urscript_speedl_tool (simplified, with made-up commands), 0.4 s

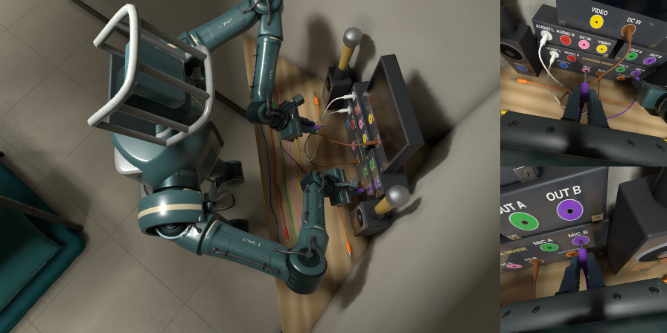R 286 1085 315, 74 66 8, 12 -1 -99, 13. L 139 972 491, 76 65 10, 12 1 -99, 13. Base. Camera 1981, -5 94 35, 100 5 0

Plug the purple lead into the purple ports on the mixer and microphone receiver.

right: speedl(in_tool([0.018, 0.000, 0.018, 0.00, 0.00, 0.00]), a=5)
right: rq_move(255)
left: speedl(in_tool([0.000, 0.000, 0.000, 0.00, 0.00, 0.00]), a=5)
left: rq_move(254)
set_base([-0.001, 0.000, 0.000])
